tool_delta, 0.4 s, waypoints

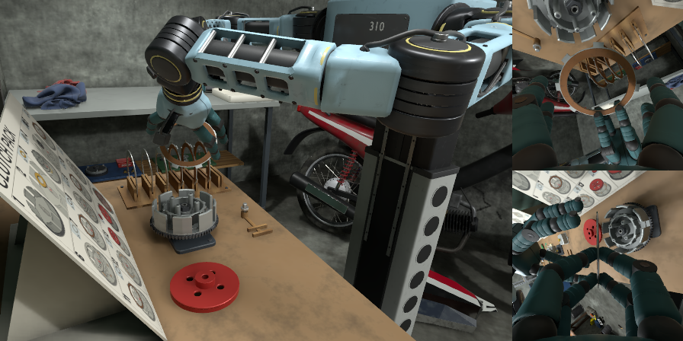R -126 176 711, 8 70 -70, -9 71 70, 0, tips 19 -6 130, 19 7 131, -19 7 131, -19 -6 131. L -119 192 650, -8 72 69, -95 -27 17, 112, tips 18 66 131, 19 -66 131, -19 -66 131, -19 66 131. Base. Camera 391, 2 37 93, 100 -6 0

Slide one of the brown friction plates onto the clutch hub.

R500500500500500500501t500521487i500466474m500468476r500532476 L498500527500501501500i500500500m500500500r500500500 B500500500
